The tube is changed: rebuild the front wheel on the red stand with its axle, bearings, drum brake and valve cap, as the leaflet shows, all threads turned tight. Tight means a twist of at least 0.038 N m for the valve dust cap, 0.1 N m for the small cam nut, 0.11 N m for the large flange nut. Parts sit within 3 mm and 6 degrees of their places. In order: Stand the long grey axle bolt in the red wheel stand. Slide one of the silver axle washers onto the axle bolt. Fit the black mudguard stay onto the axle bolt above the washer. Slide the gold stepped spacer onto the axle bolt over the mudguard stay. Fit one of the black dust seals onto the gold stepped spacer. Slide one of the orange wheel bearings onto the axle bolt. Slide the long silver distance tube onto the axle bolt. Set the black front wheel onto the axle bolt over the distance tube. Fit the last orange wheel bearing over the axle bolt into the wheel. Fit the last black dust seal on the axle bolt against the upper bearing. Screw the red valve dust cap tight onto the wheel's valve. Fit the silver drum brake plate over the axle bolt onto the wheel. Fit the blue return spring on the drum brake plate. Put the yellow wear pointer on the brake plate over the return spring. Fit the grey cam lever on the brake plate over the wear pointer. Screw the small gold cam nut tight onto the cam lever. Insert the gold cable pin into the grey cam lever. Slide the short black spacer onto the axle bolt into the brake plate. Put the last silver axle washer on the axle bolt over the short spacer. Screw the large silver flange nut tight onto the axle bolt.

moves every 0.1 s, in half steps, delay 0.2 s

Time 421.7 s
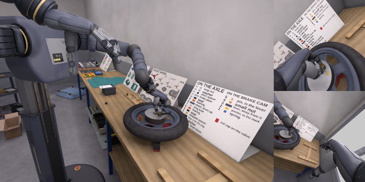C520 R474515346525597507593474527096t515489624i521603625m504605626r487605622l472603603e374502299 L534593432500600500403500474002t516466624i516442626m507456569r490459562l478459555e496520501

Lt499489497i503511496
Lt498488497i503511496
Lt499487497i503511496
Li502511497
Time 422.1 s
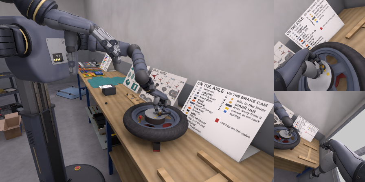C520 R474515346525597507593474527096t515489624i521603625m504605626r487605622l472603603e374502299 L535593432500600500403500474001t512466624i518443625m507456569r490459562l478459555e496520501

Lt501487498i501511497
Li500511497
Lt497499500i503501500
Lt495502499i505499499
